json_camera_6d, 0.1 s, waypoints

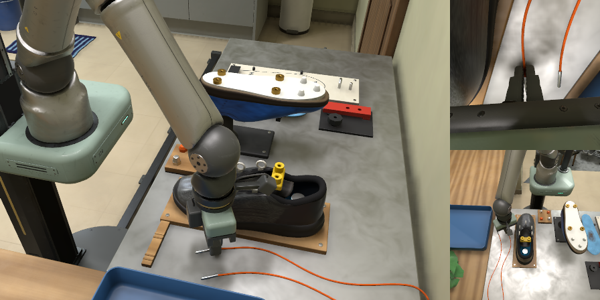R -19 173 778, -1 77 64, 23 62 -75, 4. Camera 649, 1 -77 -64
{"arm": {"position": [-0.019, 0.173, 0.778], "rotation": [0.973, -0.138, 0.186, 0.232, 0.623, -0.747], "gripper": 0.004}}

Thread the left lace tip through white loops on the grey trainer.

{"arm": {"position": [-0.020, 0.143, 0.756], "rotation": [0.969, -0.149, 0.197, 0.246, 0.620, -0.745], "gripper": 0.000}}
